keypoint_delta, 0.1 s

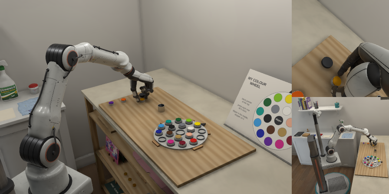R -75 763 1558, 0 100 0, 81 0 58, 16, tips 21 40 177, 21 93 178, 9 62 105, -14 58 94, -30 55 84. Base. Camera 805, -3 44 90, 100 7 0

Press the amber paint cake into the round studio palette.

R500503500513500510487500491t500506500i500493500m500500500r500500499l500500500
